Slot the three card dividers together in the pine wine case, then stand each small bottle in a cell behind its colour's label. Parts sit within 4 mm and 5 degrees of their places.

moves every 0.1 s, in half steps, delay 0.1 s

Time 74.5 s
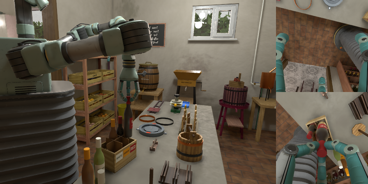C512 R489556463499600500508500400013t500486644i512507644m486508644e495489393 L470515569500600500541500409142t500582647i571459647m429459647e401471576

R498592499
R498604499
R496602499
R497586497
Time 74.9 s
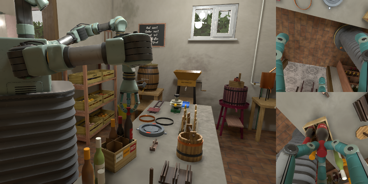C512 R489571463499600500508500400013t500486644i512507644m486508644e497498394 L470515569500600500541500409142t500582647i571459647m429459647e401471576

R497564497
R496544499t500513493i480491488m521489487
R496526499t500505498i493497497m508496497
R498512499t500499500i501500500m499500500
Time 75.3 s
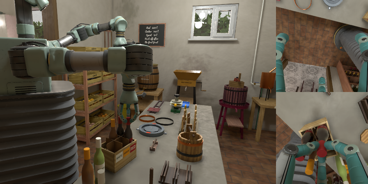C512 R489582463499600500508500400014t500485644i513507644m486508645e498506394 L470515569500600500541500409142t500582647i571459647m429459647e401471576

Rt500498500i501501500m499501500
Rt500497500i502502500m498502500
Rt500497500i502502500m498502500
Ri502501500
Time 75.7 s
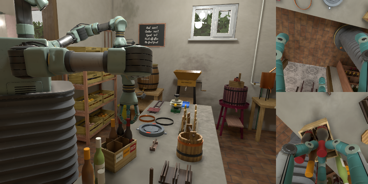C512 R489583463500600500508500400020t500482645i515508645m484509645e498507395 L470515569500600500541500409142t500582647i571459647m429459647e401471576

Ri503501500
Rt500497501i504502501m498501501
R497496497t500496501i504503501m497502501
R497484497t500496501m497502501
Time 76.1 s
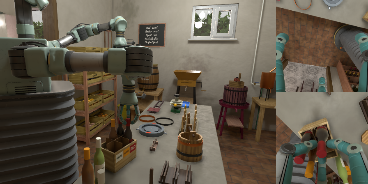C512 R489583463500600500508500400026t500479645i518510645m482511646e498507395 L470515569500600500541500409142t500582647i571459647m429459647e401471576

R499468498i502502501
R498444499m498501501
R498428499t500499501
R498428499
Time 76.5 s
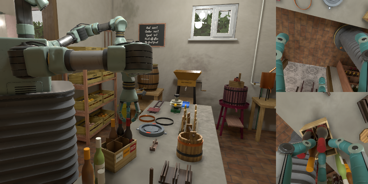C512 R489578463500600500508500400032t500476646i521512646m479512647e498505394 L470515569500600500541500409142t500582647i571459647m429459647e401471576

R499438498i501500500
R499460498
R499478498
hold
